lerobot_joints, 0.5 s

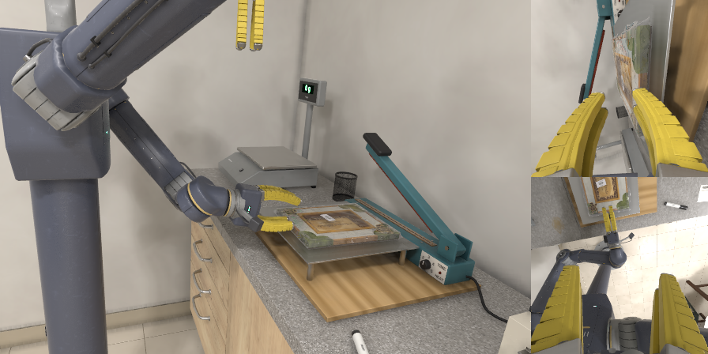R joints 132 48 -87 117 -98 134 -139, 381 -234 496, 0 0 -100, -25 -97 0, 110. L joints 38 -11 -81 99 3 -127 -155, 529 -202 123, 98 3 -20, -20 -1 -98, 43. Camera 145 -1006 479, 34 89 -29, 94 -33 7
{"right_j1.pos": 131.9, "right_j2.pos": 47.7, "right_j3.pos": -87.0, "right_j4.pos": 117.0, "right_j5.pos": -97.7, "right_j6.pos": 133.8, "right_j7.pos": -139.1, "right_grip.pos": 100, "left_j1.pos": 38.5, "left_j2.pos": -11.2, "left_j3.pos": -81.2, "left_j4.pos": 99.0, "left_j5.pos": 2.6, "left_j6.pos": -126.7, "left_j7.pos": -154.6, "left_grip.pos": 39}

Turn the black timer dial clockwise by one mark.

{"right_j1.pos": 131.3, "right_j2.pos": 48.0, "right_j3.pos": -87.0, "right_j4.pos": 117.0, "right_j5.pos": -98.0, "right_j6.pos": 133.5, "right_j7.pos": -136.8, "right_grip.pos": 100, "left_j1.pos": 38.8, "left_j2.pos": -11.3, "left_j3.pos": -79.9, "left_j4.pos": 100.3, "left_j5.pos": 3.3, "left_j6.pos": -126.8, "left_j7.pos": -155.2, "left_grip.pos": 38}
